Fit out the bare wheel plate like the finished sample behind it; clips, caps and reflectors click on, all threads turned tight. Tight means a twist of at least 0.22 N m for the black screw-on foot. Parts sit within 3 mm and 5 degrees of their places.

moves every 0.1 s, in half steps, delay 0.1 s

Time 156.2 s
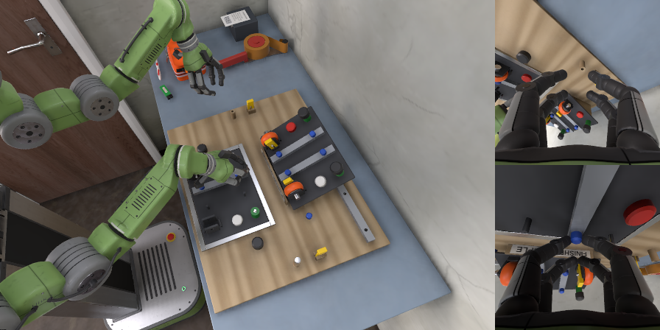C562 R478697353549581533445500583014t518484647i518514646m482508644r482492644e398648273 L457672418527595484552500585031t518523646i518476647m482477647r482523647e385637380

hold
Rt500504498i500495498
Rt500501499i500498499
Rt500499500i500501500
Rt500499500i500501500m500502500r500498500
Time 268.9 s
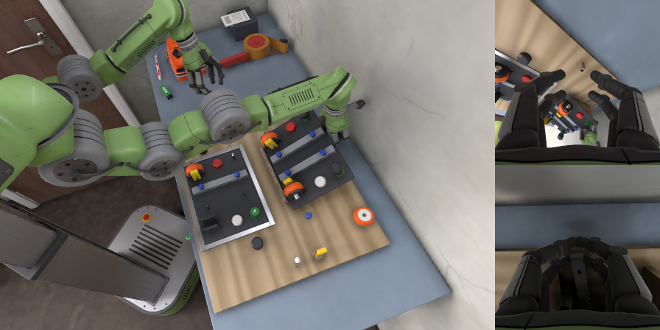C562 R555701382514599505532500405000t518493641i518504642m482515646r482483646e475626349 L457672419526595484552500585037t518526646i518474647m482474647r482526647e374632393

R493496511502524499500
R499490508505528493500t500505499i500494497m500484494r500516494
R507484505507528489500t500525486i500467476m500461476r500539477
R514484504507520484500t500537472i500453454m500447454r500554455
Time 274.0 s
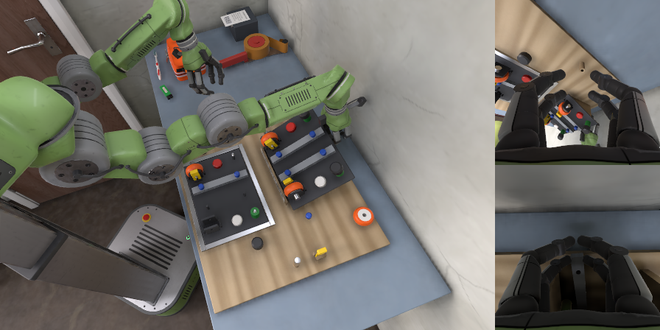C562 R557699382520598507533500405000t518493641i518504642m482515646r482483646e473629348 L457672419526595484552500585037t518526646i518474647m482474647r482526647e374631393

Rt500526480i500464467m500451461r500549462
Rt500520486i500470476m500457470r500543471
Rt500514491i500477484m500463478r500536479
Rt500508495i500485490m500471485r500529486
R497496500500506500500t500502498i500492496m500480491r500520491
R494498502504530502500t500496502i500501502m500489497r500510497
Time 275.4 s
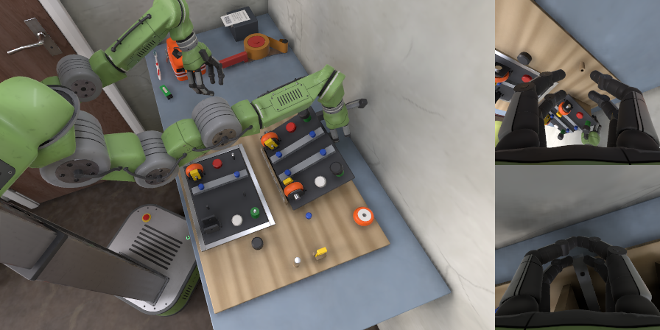C562 R562698385536593506505504400000t518495640i518504642m482517646r482485645e469634349 L457672419526595484552500585037t518526646i518474647m482474647r482526647e374631393

R504482502504502492500t500513491i500477484m500463478r500534481
R500486500t500507495i500485491m500470486r500526488
R499492498502502499500t500501499i500494498m500479492r500517494
Rt500496502i500504502m500489496r500507498
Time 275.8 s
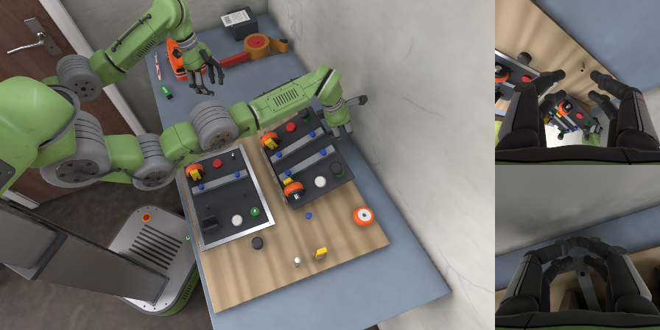C562 R563695385540591507505505400000t518494641i518504642m482517647r482484645e468634348 L457672419526595484552500585037t518526646i518474647m482474647r482526647e374631393

Rt500494503i500508504m500493498r500503499
hold
Rt500514493i500481489m500470485r500528487
Rt500532479i500459465m500451464r500547466
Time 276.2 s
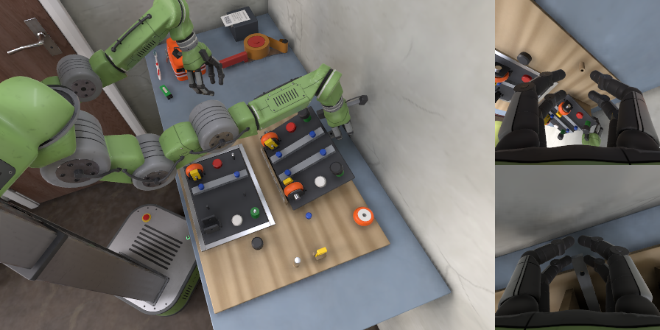C562 R563696385540591507505506400006t518488644i518510645m482517647r482482646e468634348 L457672419526595484552500585037t518526646i518474647m482474647r482526647e374631393

Rt500535471i500455452m500444448r500555451
Rt500529477i500461461m500447454r500552457
Rt500523483i500466471m500451464r500546468
R497498500499494498500t500517489i500472479m500457472r500539476
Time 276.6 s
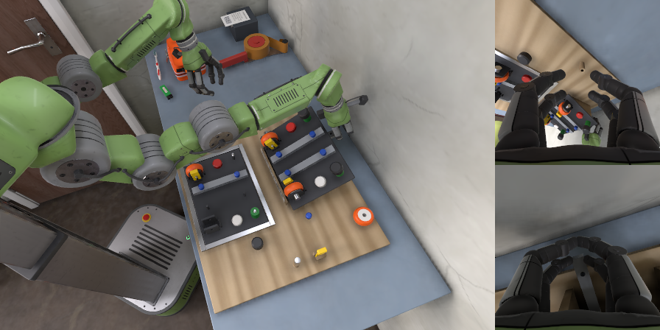C562 R563695385540591507505505400000t518496640i518504642m482516646r482485645e468634348 L457672419526595484552500585037t518526646i518474647m482474647r482526647e374631393

R496504498494466499500t500511493i500480486m500464480r500532483
R495508494489446499500t500505497i500488493m500472487r500524490
R496506493492458499500t500499500i500496498m500482492r500515494
Rt500494503i500505503m500492497r500506498
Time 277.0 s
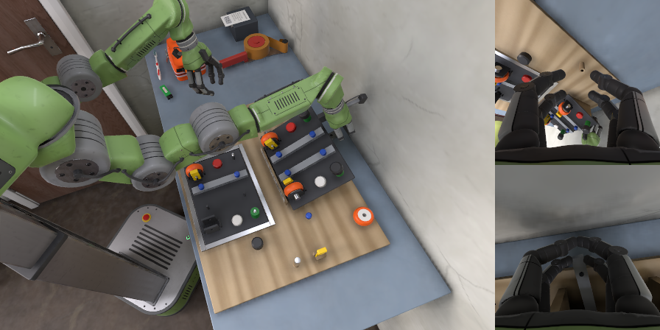C562 R563697385539591511525501403000t518494640i518504642m482516647r482484646e468636347 L457672419526595484552500585037t518526646i518474647m482474647r482526647e374631393

Rt500494503i500507504m500494498r500504499
hold
Rt500516492i500478487m500469484r500530485
Rt500533478i500457463m500451462r500549464
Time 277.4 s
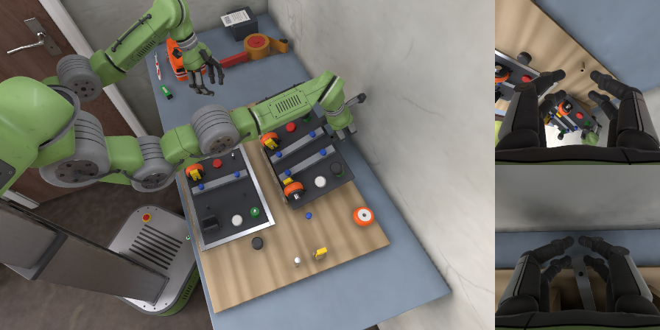C562 R563697385538592513532500405006t518488643i518510645m482517647r482482647e468636346 L457672419526595484552500585037t518526646i518474647m482474647r482526647e374631393

Rt500535472i500456453m500445449r500555450
Rt500527479i500463465m500450459r500550461
Rt500521485i500468474m500456469r500545470
Rt500515490i500475482m500462477r500538478
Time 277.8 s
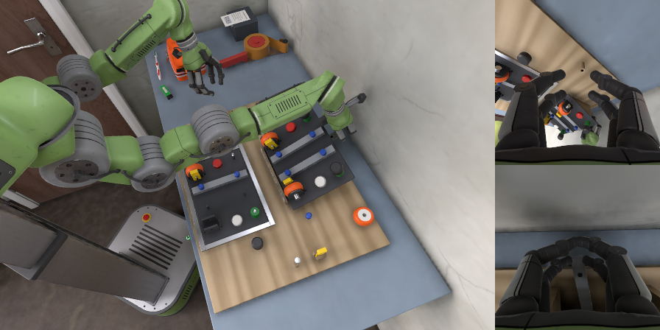C562 R563697385538592513532500405000t518495640i518504642m482515646r482483645e468636346 L457672419526595484552500585037t518526646i518474647m482474647r482526647e374631393

Rt500509494i500482489m500469484r500530485
Rt500503498i500491495m500478490r500522491
Rt500497502i500500501m500487496r500513496
Rt500493503i500508504m500496499r500504499
Rt500494503i500507504
Rt500505499i500494497m500484493r500516494
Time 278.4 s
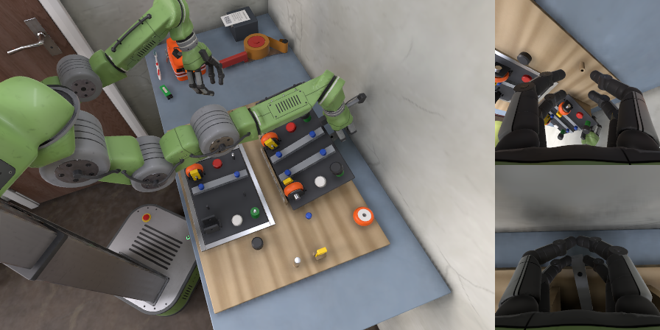C562 R563697385538592513532500405000t518491642i518506644m482516647r482482647e468636346 L457672419526595484552500585037t518526646i518474647m482474647r482526647e374631393

Rt500525487i500467477m500461476r500539477
Rt500537473i500453454m500447454r500554455
Rt500532474i500459458m500447453r500553454
Rt500525480i500464468m500452463r500548464
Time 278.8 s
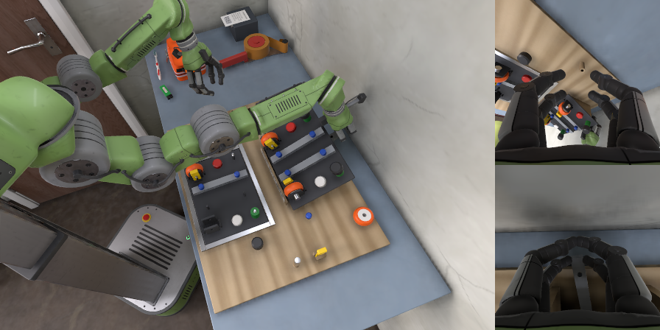C562 R563697385538592513532500405000t518495641i518504642m482515646r482483646e468636346 L457672419526595484552500585037t518526646i518474647m482474647r482526647e374631393

Rt500519486i500470477m500458472r500542473
Rt500513491i500477484m500465479r500535480
Rt500507495i500485491m500473486r500527487
Rt500501499i500494498m500481493r500518493
Rt500495502i500504502m500491497r500508497
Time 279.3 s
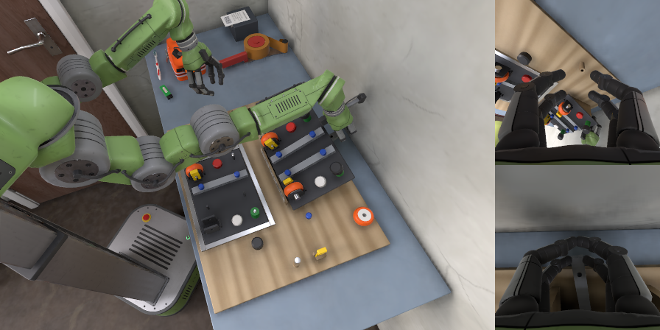C562 R563697385538592513532500405000t518493641i518504642m482515646r482483646e468636346 L457672419526595484552500585037t518526646i518474647m482474647r482526647e374631393

Rt500494503i500508504m500496499r500504499
hold
Rt500514493i500481489m500472486r500529487
Rt500531479i500459465m500453465r500548466
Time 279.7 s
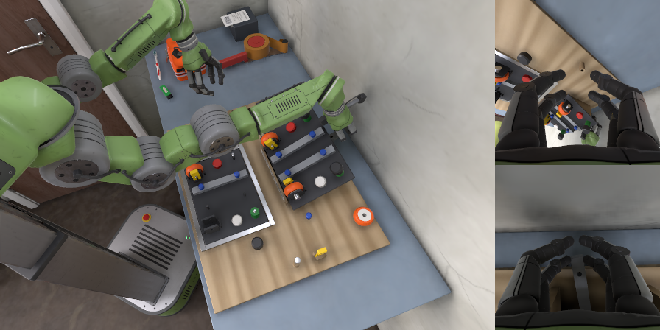C562 R563697385538592513532500405006t518488643i518510645m482516647r482482646e468636346 L457672419526595484552500585037t518526646i518474647m482474647r482526647e374631393

Rt500535471i500455452m500445449r500555450
Rt500528478i500462464m500449458r500551459
Rt500522485i500468474m500455468r500545469
Rt500515490i500475482m500461476r500538477
Rt500510494i500482489m500468483r500531484
R493494501500498500500t500504498i500490495m500477489r500522490
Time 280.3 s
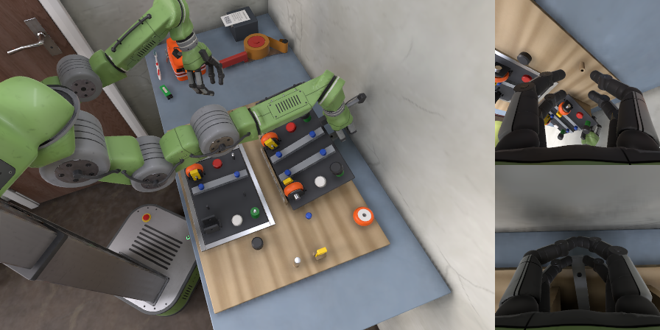C562 R563697385538592513532500405000t518495640i518504641m482515646r482484646e468636346 L457672419526595484552500585037t518526646i518474647m482474647r482526647e374631393

R482474513498484507500t500498501i500499500m500486495r500513495e508492506
R468452527494470515500t500493504i500508505m500495499r500504499
R459436532489458525500t500494503i500507504
R451436528483452533500t500504499i500494498m500484494r500516495
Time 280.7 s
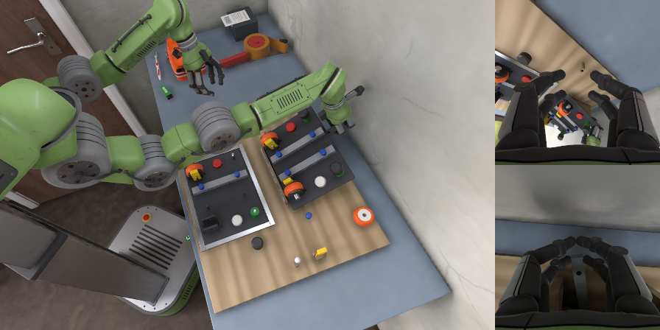C562 R559692389530594515544500410003t518489643i518508644m482516647r482482646e469634347 L457672419526595484552500585037t518526646i518474647m482474647r482526647e374632393

R457444520483448530500t500524486i500467477m500461476r500539477
R467454517485446520500t500537473i500454454m500447453r500554455
R484468518495450507500t500532475i500459458m500447453r500553455
R495478528506452498500t500525481i500464468m500452462r500548464
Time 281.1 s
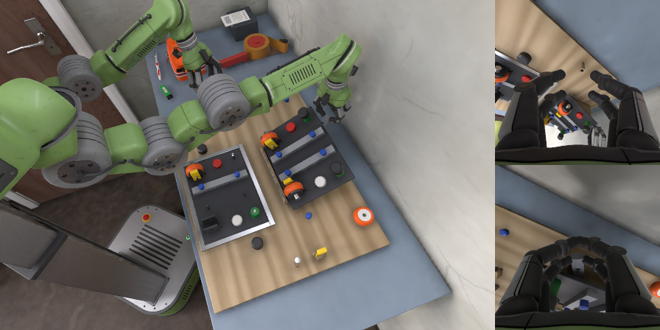C562 R552682393509599511573501432000t518495641i518504642m482514646r482484646e475619352 L457672419526595484552500585037t518526646i518474647m482474647r482526647e374632393

R498484541515452493500t500519487i500470477m500458472r500542473
R495484551518452490500t500513491i500477484m500465479r500535480
R491484555522454492500t500507495i500485491m500473486r500527487
R488486557525458492500t500501499i500494497m500482492r500518493
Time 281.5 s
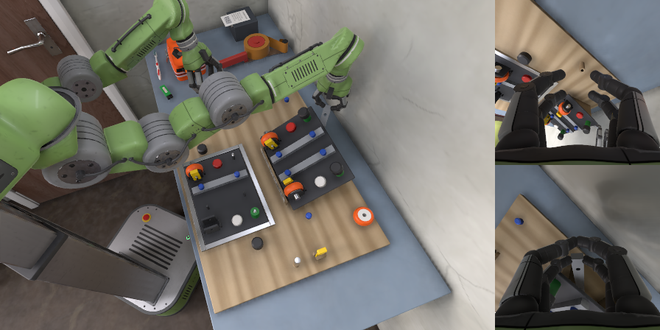C562 R552679402508597524592502460000t518494640i518504642m482515646r482483646e477619353 L457672419526595484552500585037t518526646i518474647m482474647r482526647e374632393

R483488558529462494500t500495502i500504502m500491497r500508497
R478490558532468494500t500493503i500508504m500495499r500504499
R478492555534474497500
R478494555538480499500t500514494i500481489m500472486r500528487
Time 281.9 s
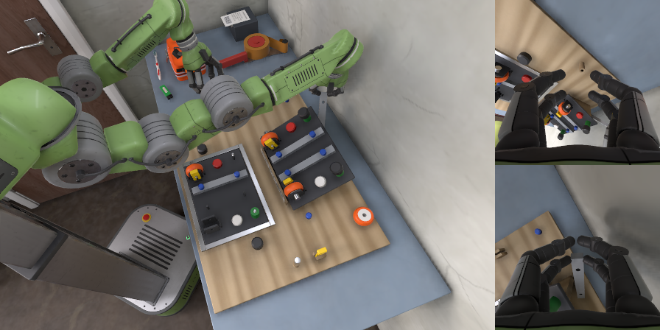C562 R549677417503588547599504488007t518487643i518510645m482516647r482482646e477623353 L457672419526595484552500585037t518526646i518474647m482474647r482526647e374632393

R475496555545484501500t500532480i500458465m500453465r500548467
R469500557551488502500t500537472i500454452m500445449r500555451
R454504551548486502500t500529478i500461464m500450458r500551459
R437510543537480503500t500522484i500467473m500455468r500545468
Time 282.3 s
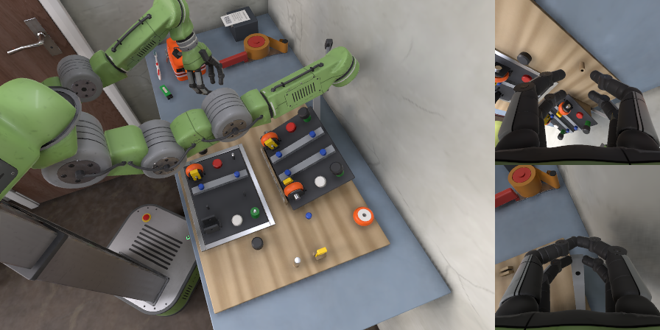C562 R543677429496569572600506500000t518496641i518504642m482514645r482483646e475632351 L457672419526595484552500585037t518526646i518474647m482474647r482526647e374632393

R426512530504472502500t500516489i500473481m500462476r500539477
R424512522472464497500t500510493i500481487m500469483r500531483
R425510513457458489500t500504497i500489494m500477490r500523490
R427514503455454483500t500498500i500499500m500487495r500514495
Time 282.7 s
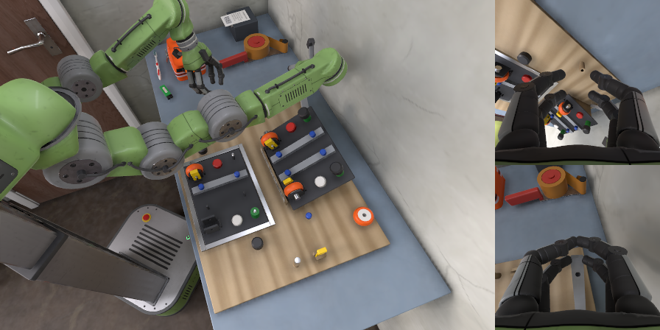C562 R530679434483574565598506519000t518494641i518504642m482514646r482483646e473633354 L457672419526595484552500585037t518526646i518474647m482474647r482526647e374632393

R435516497456454479500t500493503i500508504m500496499r500504499
R446516495457454473500
R455516496454462470500t500505499i500494498m500484494r500516494
R461516496452470470500t500524487i500468478m500462477r500540477
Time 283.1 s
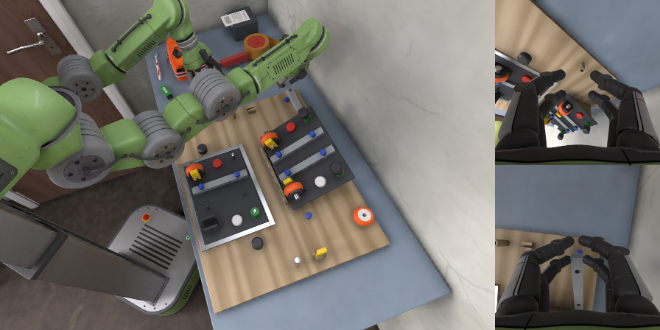C562 R517684433482594529586501550004t518489643i518509645m482515646r482482647e467625367 L457672419526595484552500585037t518526646i518474647m482474647r482526647e374632393

R464522494453476469500t500537473i500453455m500447454r500554455
R462528485459474469500t500532475i500459458m500448453r500554454
R452546464475464479500t500525481i500464468m500452463r500548464
R447558445491456492500t500519486i500470476m500458471r500542472
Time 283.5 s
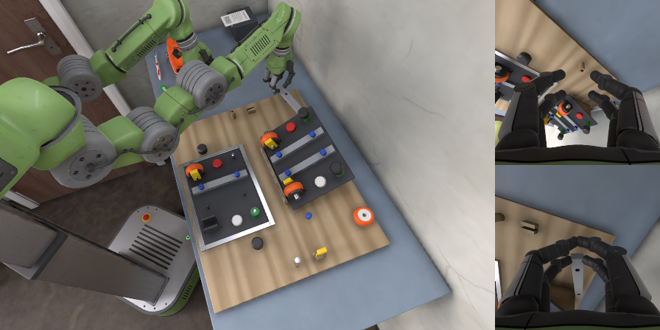C562 R510691430498600501574501567000t518496640i518504642m482514646r482484646e458630373 L457672419526595484552500585037t518526646i518474647m482474647r482526647e374632393

R455564436500458500500t500513491i500477484m500465479r500535480
R469556445502466499500t500507496i500485491m500473487r500527487
R483542464502480499500t500501499i500494497m500482492r500518492
R491528486t500495502i500503502m500492497r500509497
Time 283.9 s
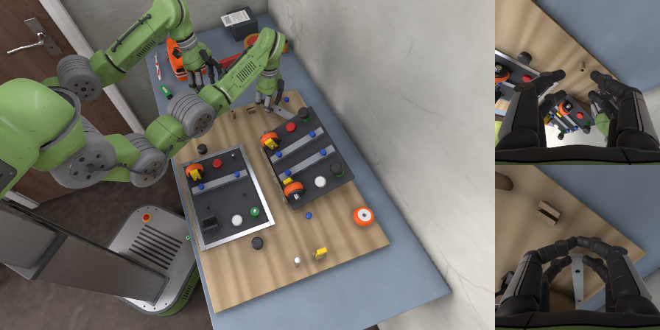C562 R504702420499600501557500582000t518494641i518505642m482515646r482483646e451642365 L457672419526595484552500585037t518526646i518474647m482474647r482526647e374632393

R496516498499498498500t500493503i500507504m500496499r500504499
R496514501
R494508499t500494503i500508503m500498499r500502499
R496502498t500490502i500512502m500503500r500498500
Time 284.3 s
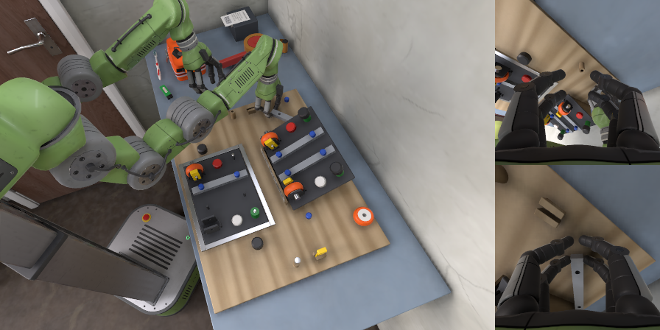C562 R504705419500600500555500583008t518487644i518511646m482516647r482482647e449646364 L457672419526595484552500585037t518526646i518474647m482474647r482526647e374632393

Rt500487502i500515501m500507500r500495500
Rm500507500
Ri500509500
Rt500499500m500503500
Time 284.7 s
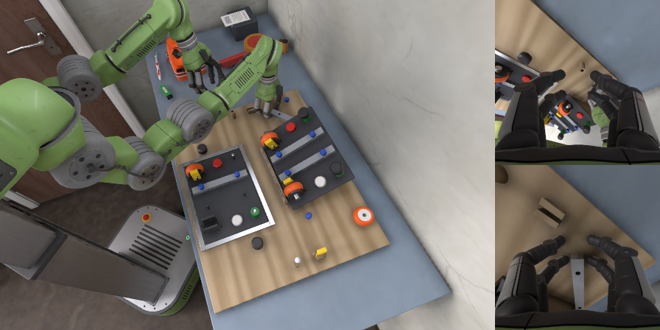C562 R503706419500600500555500583033t518474646i518523647m482522646r482478646e449646364 L457672419526595484552500585037t518526646i518474647m482474647r482526647e374632393

Rt500501500
hold
Ri500500501
Rt500501500i500499500
R500500497e500490500
R511500488i500498500e509492498 Le501494502
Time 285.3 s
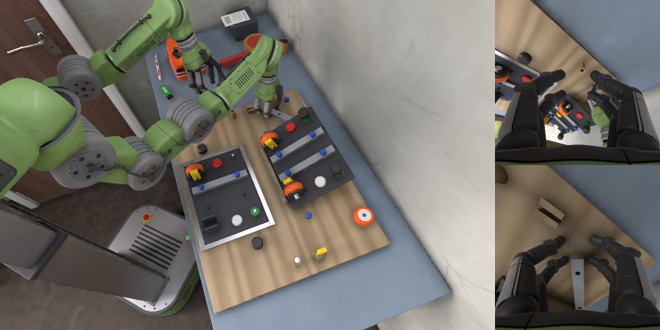C562 R504706419500600500556500583034t518475646i518526647m482524646r482477646e449646364 L457672419526595484552500585037t518526646i518474647m482474647r482526647e374632393

R525500479500498500500t500501500i500498500
R534500475
R534500475i500499500
R521500482
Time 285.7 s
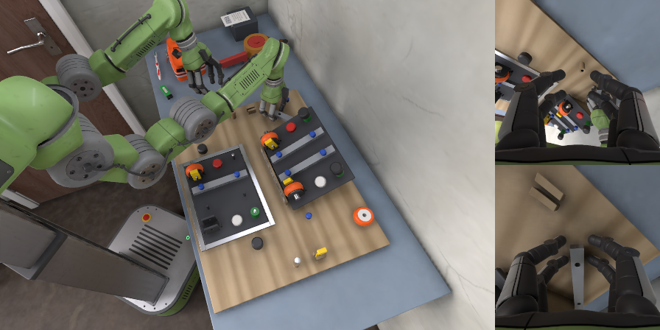C562 R509706416500600500555500584031t518476646i518524646m482524646r482477646e452645363 L457672419526595484552500585037t518526646i518474647m482474647r482526647e374631393

Rt500500501
R497500497499498498500m500500501
R496500498t500501500i500498500m500498500r500502500
Rt500505500i500495500m500495500r500504500
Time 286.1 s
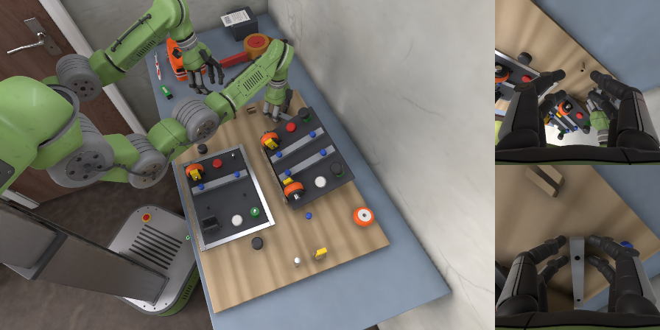C562 R511706414500600500554500584031t518476647i518523646m482523647r482477646e453645362 L457672419526595484552500585037t518526646i518474647m482474647r482526647e374631393

hold
Rt500505500i500495500m500495500r500504500
Rt500505500i500495500m500495500r500504500
Rt500505500m500495500r500504500
